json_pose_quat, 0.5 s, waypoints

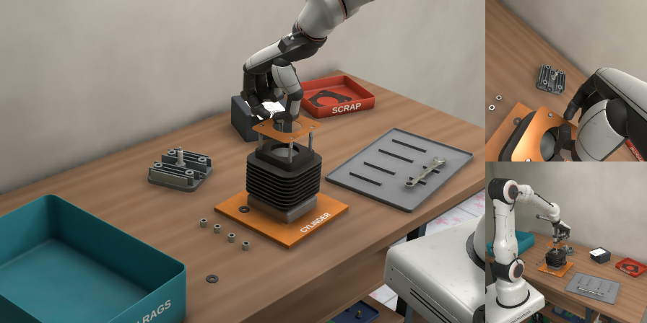R 542 191 192, -10 -4 -99, 95 30 -11, 0, tips 24 50 155, 26 81 156, 9 62 94, -14 59 84, -31 58 76. Base. Camera -661 964 904, 75 -44 -49, -49 -87 2
{"arm": {"position": [0.542, 0.191, 0.192], "rotation": [0.028, -0.588, -0.807, 0.046], "gripper": 0.000, "thumb": [0.024, 0.050, 0.155], "index": [0.026, 0.081, 0.156], "middle": [0.009, 0.062, 0.094], "ring": [-0.014, 0.059, 0.084], "little": [-0.031, 0.058, 0.076]}, "base": [0.000, 0.000, 0.000]}

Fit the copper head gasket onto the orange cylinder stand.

{"arm": {"position": [0.542, 0.191, 0.183], "thumb": [0.025, 0.053, 0.153], "index": [0.026, 0.079, 0.155], "middle": [0.009, 0.062, 0.095], "ring": [-0.015, 0.060, 0.084], "little": [-0.030, 0.057, 0.077]}}
